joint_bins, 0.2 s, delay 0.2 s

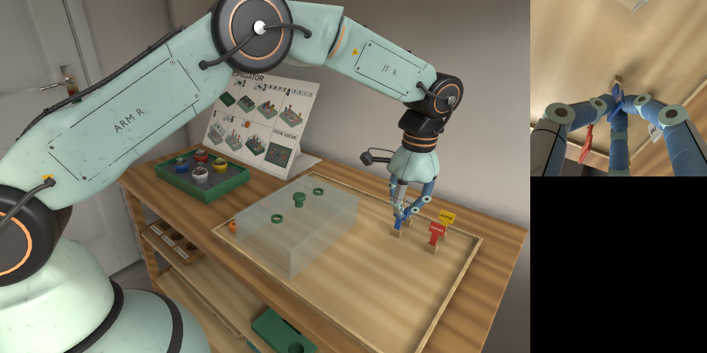R joints 113 58 62 11 65 -30, -286 -603 76, 0 0 -100, 3 -100 0, 4, tips 0 -12 147, 9 6 147, -6 4 148. Torso joints 208. Base. Camera -474 -19 474, 63 -60 -49, -70 -72 -3

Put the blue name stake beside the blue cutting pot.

128 127 127 128 130 128 0 128 129 127 127 127 127 130 127 127 128 128 128 128
